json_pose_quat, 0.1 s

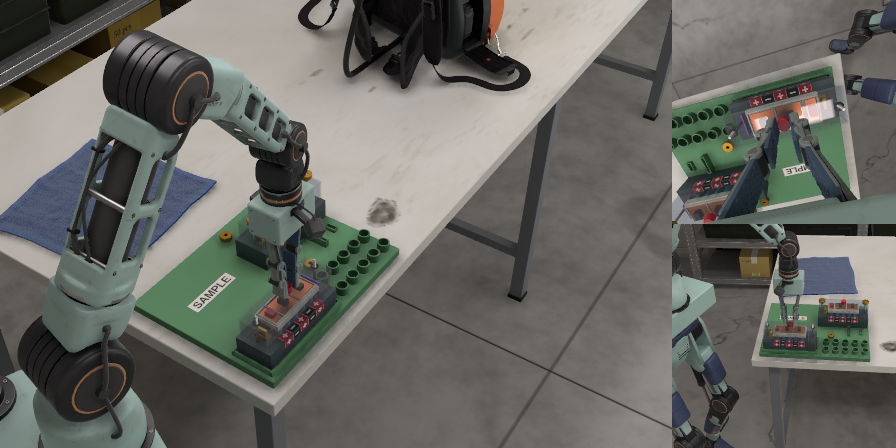R 412 172 991, 0 -1 -100, -92 -39 0, 18. Base. Camera -101 -791 2066, 40 64 -66, 84 -54 0
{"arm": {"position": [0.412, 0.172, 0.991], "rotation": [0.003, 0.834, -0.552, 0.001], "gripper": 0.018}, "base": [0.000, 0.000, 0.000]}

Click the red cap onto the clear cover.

{"arm": {"position": [0.411, 0.171, 0.982], "rotation": [0.003, 0.833, -0.553, 0.003], "gripper": 0.008}}
